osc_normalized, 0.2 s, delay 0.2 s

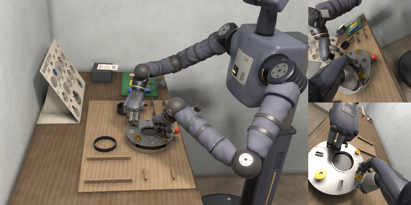R 523 -96 927, 0 -1 -100, 52 86 0, 18, tips 14 31 124, 24 64 125, 6 64 125, -10 40 59, -21 40 54. L 426 28 928, 0 0 -100, -12 99 0, 18, tips 16 -30 124, 23 -63 125, 6 -65 125, -10 -40 59, -21 -40 53. Base. Camera 798 1145 1732, -24 -84 -48, -97 24 5

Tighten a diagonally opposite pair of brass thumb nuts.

[0.002, -0.004, 0.000, 0.005, 0.000, -0.085, 0.92, -0.013, -0.045, 0.007, 0.006, 0.026, 0.012, 0.000, 0.021, 0.006, 0.000, -0.002, 0.010, -0.002, -0.007, 0.000, -0.002, -0.002, 0.000, -0.003, -0.001, -0.067, 0.91, 0.002, 0.033, 0.013, 0.005, -0.010, 0.003, 0.000, -0.014, 0.005, 0.000, 0.000, 0.000, 0.000, 0.000, 0.000, 0.000, 0.000, 0.000]
